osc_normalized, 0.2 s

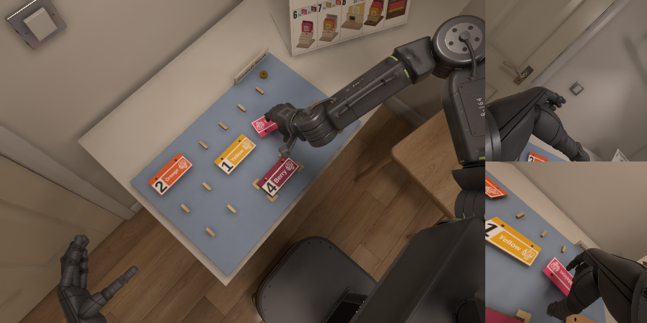R 507 -174 75, -2 -6 -100, 98 -18 -1, 42, tips 12 2 104, 12 77 105, 5 36 62, -8 34 55, -18 33 50. L 506 290 340, 25 -97 1, -97 -25 1, 81, tips 13 10 103, 18 -89 104, 3 -89 105, -11 -90 102, -24 -88 86. Camera 342 179 868, 20 -26 -94, -74 -67 3

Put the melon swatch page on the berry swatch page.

[0.105, -0.098, -0.074, -0.063, 0.004, -0.050, -0.04, 0.000, 0.000, 0.000, 0.000, 0.000, 0.000, 0.000, 0.000, 0.000, 0.000, 0.000, 0.000, 0.000, 0.000, 0.000, 0.000, 0.000, 0.000, 0.000, 0.000, 0.000, -1.00, 0.000, 0.000, 0.000, 0.000, 0.000, 0.000, 0.000, 0.000, 0.000, 0.000, 0.000, 0.000, 0.000, 0.000, 0.000]
